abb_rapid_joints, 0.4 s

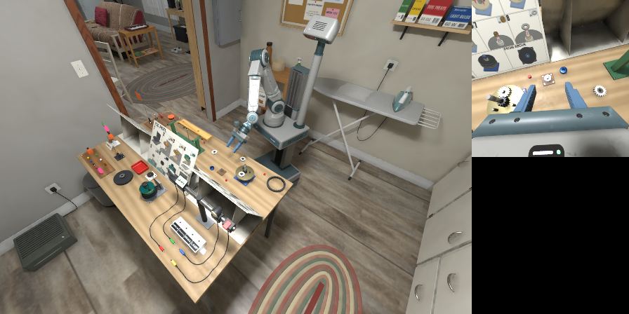R joints 20 22 50 131 61 -32 125, 555 162 969, 74 7 -67, 9 -100 -1, 56. Torso joints 483. Base. Camera 1014 924 1811, -38 -58 -72, -84 55 -1
MoveAbsJ [20.2,22.1,50.3,131.4,61.2,-32.0,125.5], vmax, fine, tool0;
g_MoveTo 55.8;
Set_torso [483.0];
Set_base [0.0,0.0,0.0];

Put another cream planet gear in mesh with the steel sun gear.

MoveAbsJ [31.0,25.4,48.4,133.4,51.2,-33.2,131.2], vmax, fine, tool0;
